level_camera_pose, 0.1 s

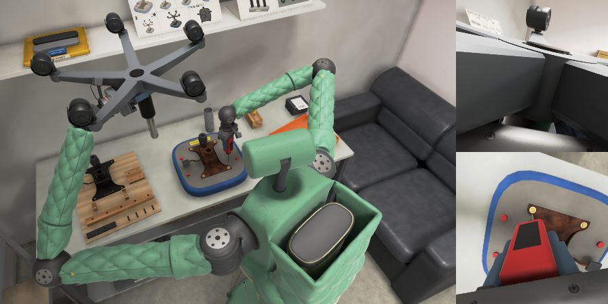R -30 1213 1161, 0 100 0, -61 0 -79, 42. L -281 613 857, 77 -7 64, 64 0 -77, 49. Base. Camera 2251, -2 74 67, 100 3 0
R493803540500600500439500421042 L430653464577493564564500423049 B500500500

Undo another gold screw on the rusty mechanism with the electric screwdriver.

R493808540500600500439500421032 L430652465577493564564500423040
